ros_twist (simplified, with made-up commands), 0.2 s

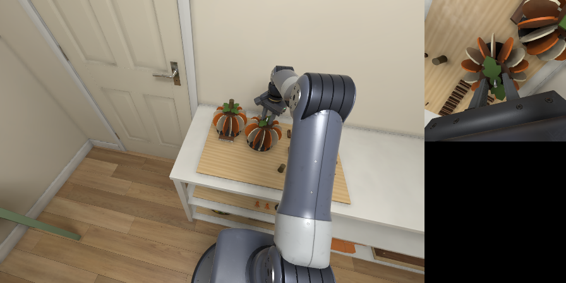R 652 54 993, 1 1 -100, 59 81 1, 31. Base. Camera 15 170 1588, 60 14 -79, 22 -97 0

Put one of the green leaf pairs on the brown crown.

twist: {linear: {x: -0.001, y: 0.002, z: 0.007}, angular: {x: 0.00, y: 0.00, z: 0.00}}
gripper: {position: 0.032}
cmd_vel: {linear: {x: 0.000, y: 0.000}, angular: {z: 0.00}}
